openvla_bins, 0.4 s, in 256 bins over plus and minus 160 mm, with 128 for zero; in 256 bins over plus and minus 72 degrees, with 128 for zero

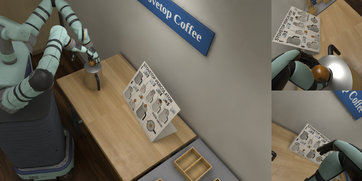R -286 -167 1346, -7 63 77, 99 -6 14, 81, tips 13 -10 103, 18 89 104, 3 90 105. L -284 -186 1658, -21 57 79, -87 -48 12, 29, tips 13 -19 104, 19 -61 105, 4 -59 104. Base. Camera 1390, 7 -63 -77

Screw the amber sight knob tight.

128 128 128 128 128 128 255 128 128 128 128 128 128 128 128 128 128 128 128 122 180 192 44 128 128 128 128 128 128 128 128 128 128 128 128
